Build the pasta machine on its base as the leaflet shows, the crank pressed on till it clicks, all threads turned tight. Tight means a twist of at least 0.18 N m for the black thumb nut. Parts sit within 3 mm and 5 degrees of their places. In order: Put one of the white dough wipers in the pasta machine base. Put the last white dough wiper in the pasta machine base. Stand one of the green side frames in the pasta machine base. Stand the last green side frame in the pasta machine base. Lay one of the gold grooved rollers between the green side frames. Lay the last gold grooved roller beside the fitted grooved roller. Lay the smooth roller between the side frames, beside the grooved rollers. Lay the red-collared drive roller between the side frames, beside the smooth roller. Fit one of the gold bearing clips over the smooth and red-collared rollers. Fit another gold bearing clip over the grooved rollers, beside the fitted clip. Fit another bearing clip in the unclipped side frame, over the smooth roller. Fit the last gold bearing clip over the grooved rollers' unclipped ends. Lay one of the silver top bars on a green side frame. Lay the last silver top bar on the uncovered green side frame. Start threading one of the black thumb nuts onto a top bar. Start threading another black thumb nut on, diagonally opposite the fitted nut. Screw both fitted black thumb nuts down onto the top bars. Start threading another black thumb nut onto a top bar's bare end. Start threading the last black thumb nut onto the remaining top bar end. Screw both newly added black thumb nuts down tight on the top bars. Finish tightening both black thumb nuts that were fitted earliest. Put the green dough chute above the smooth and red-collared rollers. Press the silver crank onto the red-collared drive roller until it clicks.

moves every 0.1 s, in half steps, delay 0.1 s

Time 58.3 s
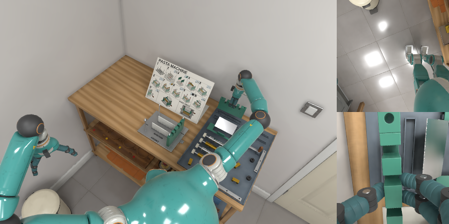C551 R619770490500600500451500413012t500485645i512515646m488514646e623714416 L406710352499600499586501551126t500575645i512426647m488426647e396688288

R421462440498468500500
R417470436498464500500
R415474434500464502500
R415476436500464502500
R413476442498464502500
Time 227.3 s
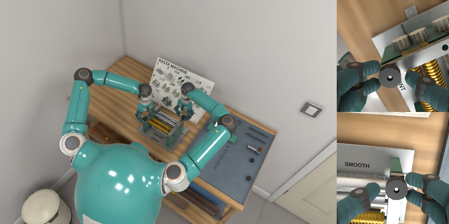C551 R541776466500600500594500467029t500476646i512522646m488523647e582710404 L485775459500600501583500555028t500523645i512478646m488478646e413698458

R500500497500386500500 L497498502500386500500
R500502497500386500500 L497500500498386501500e508472487
R502500499502386499500 L497502500498386501500
R503498498502388499500e503504498 L498500501500388500500
R503500498499386498500 L497500500500386500500
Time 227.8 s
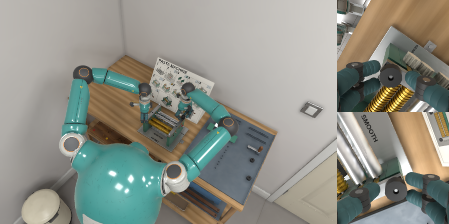C551 R541777465500600500577500564029t500476646i512522646m488523647e583713403 L484775460500600500494500600028t500523645i512478646m488478646e414692455

R502500499499386498500 L496498498500388500500
R502502499500386500500 L496500498498386501500
R503500500502386499500e503504498 L499500498500386500500
R503500500502394499500 L499500498500394500500
R503500500500434500500 L499500498500434500500
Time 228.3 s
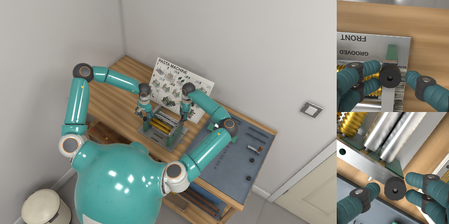C551 R541777465500600500483500598029t500476646i512522646m488523647e584715403 L484775459500600500411500545028t500523645i512478646m488478646e417685451

R502500499499474498500 L500500500500474500500
hold
R498500501500500500500
Rt500504500i500496500m500495500 Lt500497500i500504500m500503500
R498498501t500505500 Lt500496500i500505500m500504500
